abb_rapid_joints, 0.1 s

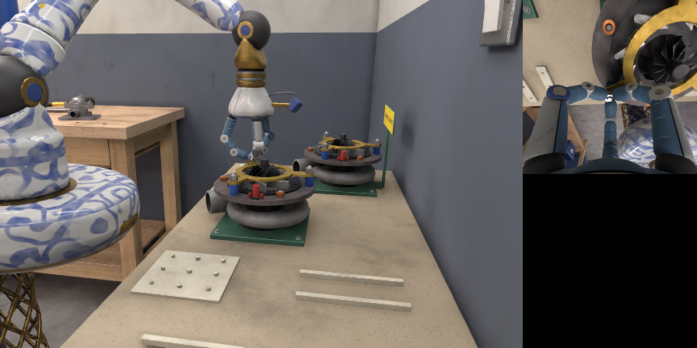R joints -82 39 -67 113 44 59 116, 414 214 113, -1 1 -100, -54 -84 0, 9, tips 0 -13 132, 10 7 132, -11 8 132. Torso joints 521. Base. Camera 580 -574 317, -17 94 -28, 98 18 1
MoveAbsJ [-81.5,39.5,-66.9,112.6,44.0,58.6,116.2], vmax, fine, tool0;
g_MoveTo 9.4;
Set_thumb [0.0,-12.6,131.8];
Set_index [10.4,6.9,132.2];
Set_middle [-10.8,7.6,132.2];
Set_torso [521.5];
Set_base [0.0,0.0,0.0];

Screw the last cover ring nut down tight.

MoveAbsJ [-80.3,38.1,-64.7,112.5,42.1,57.5,108.8], vmax, fine, tool0;
g_MoveTo 10.6;
Set_thumb [0.0,-13.2,131.7];
Set_index [11.2,6.8,132.0];
Set_middle [-11.8,7.6,132.2];
Set_base [0.1,-0.1,0.0];
